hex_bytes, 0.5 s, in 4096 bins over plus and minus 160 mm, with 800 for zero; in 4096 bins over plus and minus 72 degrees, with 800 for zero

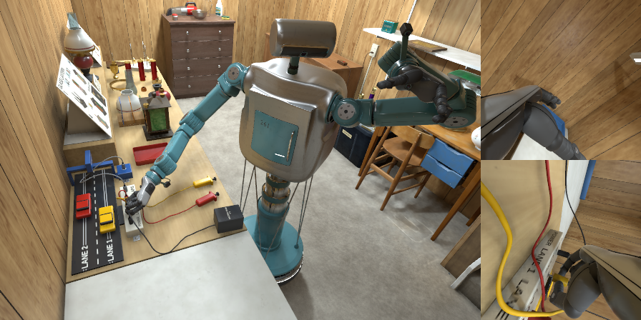R -376 813 758, -83 50 -24, 24 -8 -97, 1, tips 18 35 106, 20 56 108, 6 45 62. L 347 213 522, -71 7 -71, -71 -14 69, 96, tips 15 12 123, 21 -106 124, 4 -106 125. Base. Camera 871, 4 59 80, 100 -7 0

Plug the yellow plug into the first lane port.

86A7FF81C8017C2802FFF8088467CD80F7D57D3800800800800800800800800800000800800800800800800800800800800800800
